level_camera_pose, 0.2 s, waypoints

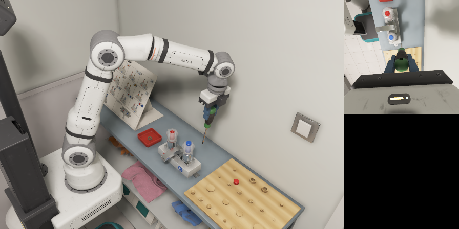R 159 714 914, -8 99 9, 77 0 63, 31. Base. Camera 1873, 1 62 79, 100 -2 0
R540679478492599509577500563031 B500500500

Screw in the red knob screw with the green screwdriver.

R529672485492600504552500586022
